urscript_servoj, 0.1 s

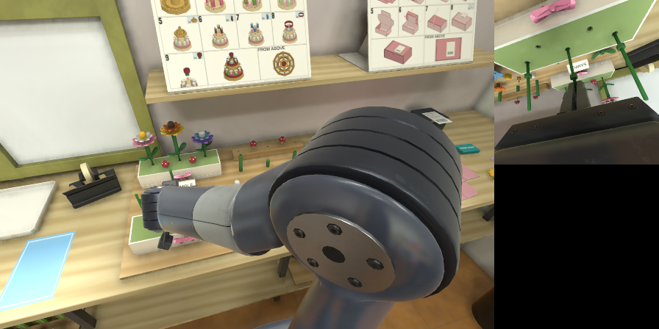R joints -40 13 109 -60 33 86, 469 210 158, 73 0 -68, -1 100 0, 4. Torso joints 360. Base. Head -14 41. Camera 22 133 634, 73 -18 -66, -24 -97 0
servoj([-0.7051, 0.2341, 1.9056, -1.0519, 0.5754, 1.4927])
rq_move(245)
set_torso([0.360])
set_base([0.000, 0.000, 0.0000])
set_head([-0.2467, 0.7192])

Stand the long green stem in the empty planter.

servoj([-0.7067, 0.2749, 1.9296, -1.1430, 0.5475, 1.6007])
rq_move(255)
set_base([0.000, 0.000, 0.0001])
